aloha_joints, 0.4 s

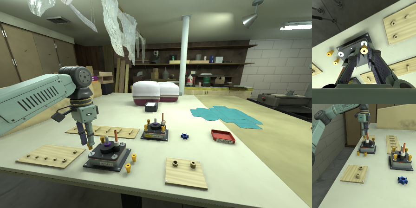R joints -63 124 69 86 56 109 -160, 678 79 116, 0 0 -100, 82 57 0, 18. Torso joints 595. Base. Camera 243 -35 372, 89 -36 -28, -37 -93 0
[-1.102, 2.157, 1.210, 1.498, 0.975, 1.909, -2.790, 0.15, 0.595, 0.000, 0.000, 0.000]

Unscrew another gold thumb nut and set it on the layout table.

[-1.069, 2.089, 1.165, 1.453, 1.056, 1.980, -2.331, 0.10, 0.595, 0.000, 0.000, 0.000]
